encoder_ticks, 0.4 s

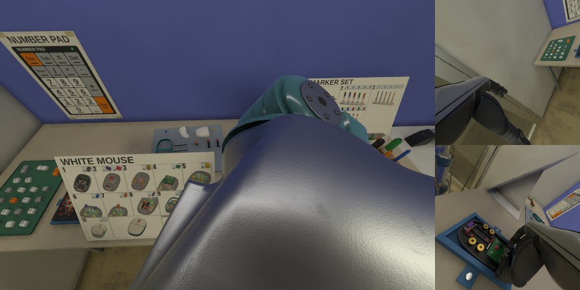R joints -60 -1 51 109 92 -62 -93, 10 -420 835, 4 1 -100, 94 33 4, 11, tips 17 28 106, 18 66 108, 7 43 72. L joints 21 79 19 113 80 -93 19, 399 459 1240, 0 0 -100, -100 0 0, 96, tips 15 12 123, 21 -106 124, 4 -106 125. Torso joints 404. Base. Head -69 51. Camera 66 -71 1455, 23 -59 -78, -93 -36 0
1368,2034,2631,3287,3094,1345,989,11,17,28,106,18,66,108,7,43,72,2282,2942,2263,3335,2954,990,2265,96,15,12,123,21,-106,124,4,-106,125,404,0,0,2048,1264,2629

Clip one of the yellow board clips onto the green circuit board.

1352,2031,2641,3314,3100,1340,1006,11,17,28,106,18,66,108,7,44,74,2282,2942,2264,3334,2953,990,2264,96,15,12,123,21,-106,124,4,-106,125,404,0,0,2048,1264,2629
